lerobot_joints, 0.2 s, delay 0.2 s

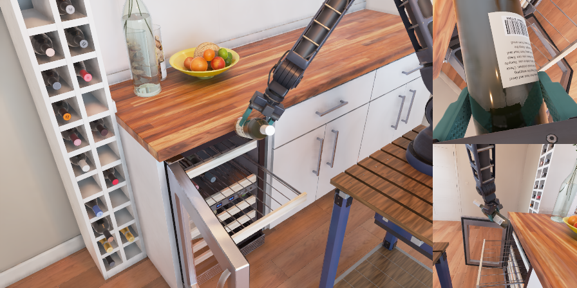R joints 4 32 61 127 -83 21 -21, 573 402 970, 27 44 -86, -55 -66 -51, 73. Camera -268 1138 1651, 68 -47 -56, -59 -81 -4
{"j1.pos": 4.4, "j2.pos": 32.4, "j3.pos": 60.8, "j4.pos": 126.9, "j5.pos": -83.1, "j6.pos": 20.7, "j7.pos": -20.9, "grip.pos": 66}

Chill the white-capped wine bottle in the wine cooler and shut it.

{"j1.pos": -3.4, "j2.pos": 36.4, "j3.pos": 53.1, "j4.pos": 129.6, "j5.pos": -97.7, "j6.pos": 27.1, "j7.pos": -23.1, "grip.pos": 57}
